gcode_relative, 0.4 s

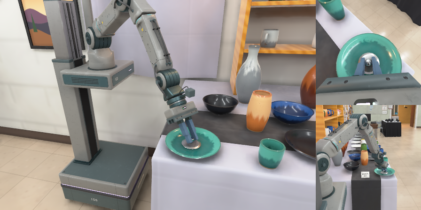R 612 -425 32, 46 -36 -81, -61 -79 1, 19. Camera 645 -1016 420, -23 88 -41, 97 24 -1

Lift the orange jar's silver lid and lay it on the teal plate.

G91 G1 X-0.3 Y0.1 Z-0.3 A0.0 B0.0 C0.0 S43.4
